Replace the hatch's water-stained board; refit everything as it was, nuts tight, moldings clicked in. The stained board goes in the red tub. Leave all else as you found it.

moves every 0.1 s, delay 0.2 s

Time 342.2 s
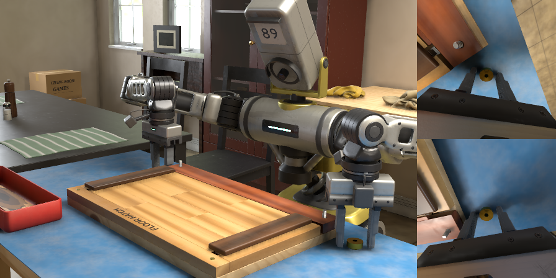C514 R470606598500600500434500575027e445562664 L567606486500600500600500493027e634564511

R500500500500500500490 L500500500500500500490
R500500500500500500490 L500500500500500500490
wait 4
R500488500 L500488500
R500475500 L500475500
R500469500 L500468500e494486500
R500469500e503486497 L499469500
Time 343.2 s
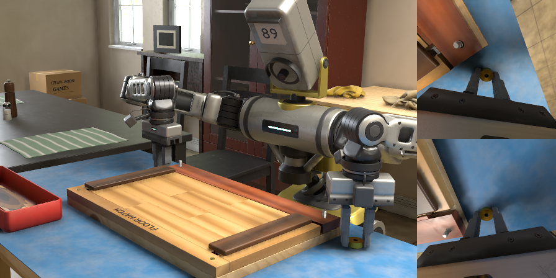C514 R470602598500600500434500575027e446560664 L567602486500600500600500493027e633563511

R502475497e503486494 L498475503
R506483494e502489490 L495483507
R511492489e501491485 L491492512
R515497483 L486498517
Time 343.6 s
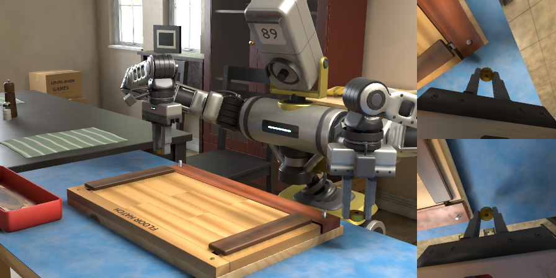C514 R471590597500600500434500575027e447555661 L566590487500600500600500493027e631558511

R520500478 L482500522
R522502477 L480501525
R518503481 L484502521
R512503488 L490503514
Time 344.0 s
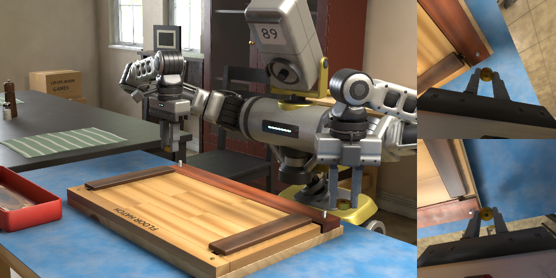C514 R478589589500600500434500575027e447551650 L560589495500600499600500493027e627554510

R507505494 L495505507
R503508497 L497508503
R500510499 L499510500
R500509500 L500509499
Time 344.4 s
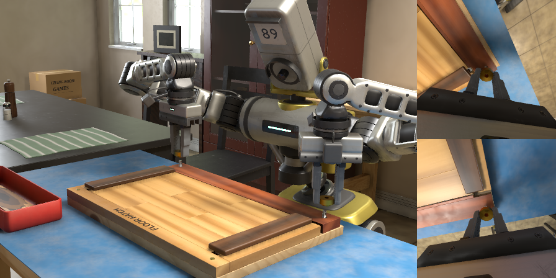C514 R483591584500600500434500575027e448551646 L556591501500600500600500493027e625554509

L500505500
R500501500
hold
hold
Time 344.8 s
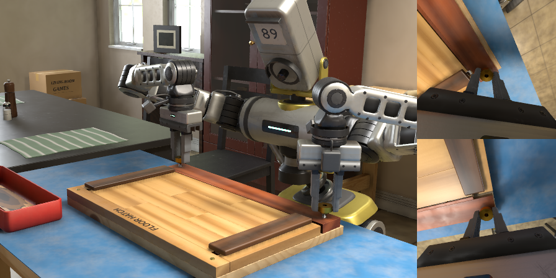C514 R483594584500600500434500575027e447552646 L556594501500600500600500493027e626555509

R500503500 L500503500
R500506500500504500500e500499502 L500506500500503500500
R500505500500522500500e501495504 L500504500500521500500
R500502500500542500500e503492503 L500502500500540500500
R500502500500552500500 L500502500500549500500e500501500
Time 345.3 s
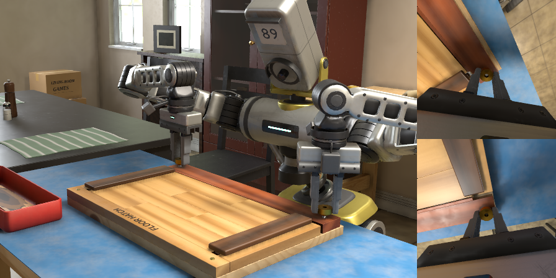C514 R483595584500600500439500579027e448552646 L556595501500600500599500488027e626555509

R500502500500554500500 L500502500500551500500
R500502500500554500500 L500502500500551500500
R500502500500554500500e504490503 L500502500500551500500
R500502500501555500500 L500502500500552500500
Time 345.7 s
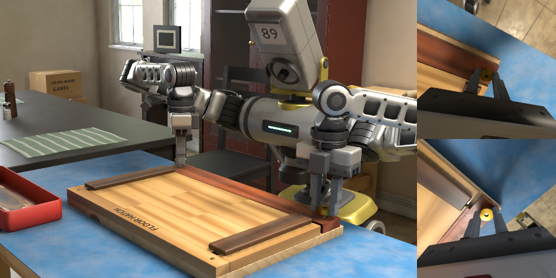C514 R483595584500600500511500599027e449548648 L556595501500600500566500425027e626556508

R500502500500555500500e506488503 L500502500500552500500
R500502501500554500500 L500502499500551500500e500501500
R500502501501554500500 L500502499500551500500
R500502501501554500500 L500502499500551500500
